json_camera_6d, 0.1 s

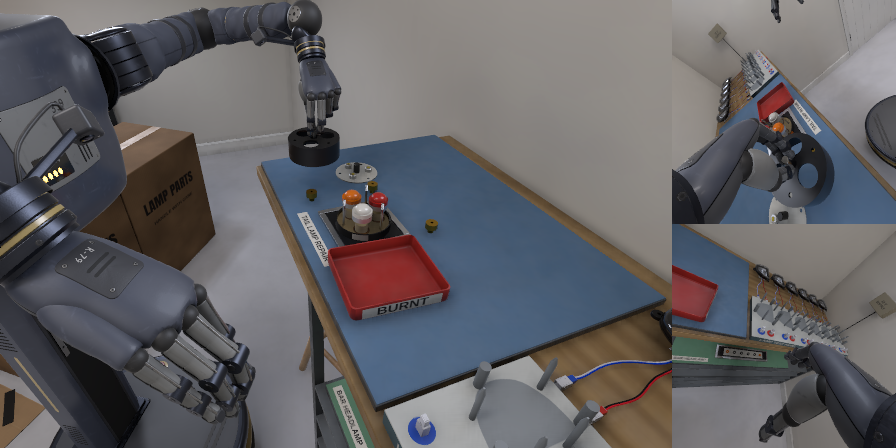R -135 117 328, -1 81 59, 98 11 -14, 96, tips 15 -12 123, 21 106 124, 4 106 125, -13 107 122, -28 104 102. L -49 -208 842, 0 81 59, -30 -56 77, 6, tips 14 -36 124, 25 -56 126, 7 -58 125, -10 -42 56, -22 -42 51. Base. Camera 497, 1 -81 -59
{"right": {"position": [-0.135, 0.117, 0.328], "rotation": [0.176, -0.581, 0.795, 0.984, 0.111, -0.137], "gripper": 0.096, "thumb": [0.015, -0.012, 0.123], "index": [0.021, 0.106, 0.124], "middle": [0.004, 0.106, 0.125], "ring": [-0.013, 0.107, 0.122], "little": [-0.028, 0.104, 0.102]}, "left": {"position": [-0.049, -0.208, 0.842], "rotation": [-0.953, 0.176, -0.247, -0.303, -0.564, 0.768], "gripper": 0.006, "thumb": [0.014, -0.036, 0.124], "index": [0.025, -0.056, 0.126], "middle": [0.007, -0.058, 0.125], "ring": [-0.010, -0.042, 0.056], "little": [-0.022, -0.042, 0.051]}, "base": [0.000, 0.000, 0.000]}

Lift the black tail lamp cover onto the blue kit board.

{"right": {"position": [-0.135, 0.117, 0.327], "rotation": [0.176, -0.580, 0.795, 0.984, 0.111, -0.137], "gripper": 0.096, "thumb": [0.015, -0.012, 0.123], "index": [0.021, 0.106, 0.124], "middle": [0.004, 0.106, 0.125], "ring": [-0.013, 0.107, 0.122], "little": [-0.028, 0.104, 0.102]}, "left": {"position": [-0.069, -0.196, 0.888], "rotation": [-0.953, 0.170, -0.249, -0.301, -0.568, 0.766], "gripper": 0.000, "thumb": [0.017, -0.057, 0.116], "index": [0.022, -0.045, 0.121], "middle": [0.006, -0.048, 0.120], "ring": [-0.011, -0.042, 0.057], "little": [-0.022, -0.042, 0.050]}, "base": [0.000, 0.000, 0.000]}
